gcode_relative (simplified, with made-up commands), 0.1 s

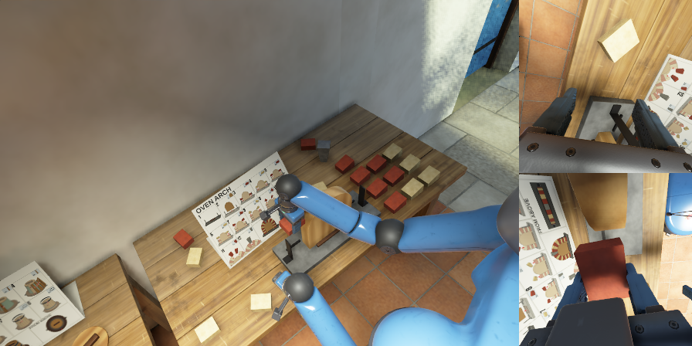R 605 78 240, 10 2 -100, -99 -5 -10, 55. L 467 216 150, 42 0 -91, 89 17 42, 78. Base. Camera 84 378 1194, 61 -27 -74, -56 -81 -16

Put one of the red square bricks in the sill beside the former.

T1 G91 G1 X-3.0 Y-0.2 Z-9.8 A-0.2 B1.2 C-0.7 S42.0
